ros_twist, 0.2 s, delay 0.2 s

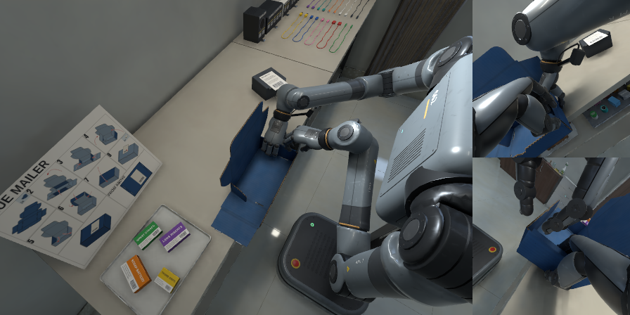R 432 -91 817, 0 1 -100, -2 100 1, 4, tips 17 40 122, 25 60 122, 6 61 123, -14 61 121. L 352 -92 905, 16 -8 -98, -99 4 -16, 21, tips 17 -28 124, 25 -65 125, 6 -65 125, -14 -66 121. Base. Camera 271 418 1565, 31 -45 -84, -85 -52 -4

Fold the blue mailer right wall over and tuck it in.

right_twist: {linear: {x: 0.000, y: 0.000, z: 0.000}, angular: {x: 0.00, y: 0.00, z: 0.00}}
right_gripper: {position: 0.000}
right_thumb: {thumb_x: 0.000, thumb_y: 0.000, thumb_z: 0.000}
right_index: {index_x: 0.000, index_y: 0.000, index_z: 0.000}
right_middle: {middle_x: 0.000, middle_y: 0.000, middle_z: 0.000}
right_ring: {ring_x: 0.000, ring_y: 0.000, ring_z: 0.000}
left_twist: {linear: {x: 0.002, y: -0.008, z: -0.034}, angular: {x: 0.00, y: 0.00, z: 0.00}}
left_gripper: {position: 0.021}
left_thumb: {thumb_x: 0.000, thumb_y: 0.000, thumb_z: 0.000}
left_index: {index_x: 0.000, index_y: 0.000, index_z: 0.000}
left_middle: {middle_x: 0.000, middle_y: 0.000, middle_z: 0.000}
left_ring: {ring_x: 0.000, ring_y: 0.000, ring_z: 0.000}
cmd_vel: {linear: {x: 0.000, y: 0.000}, angular: {z: 0.00}}
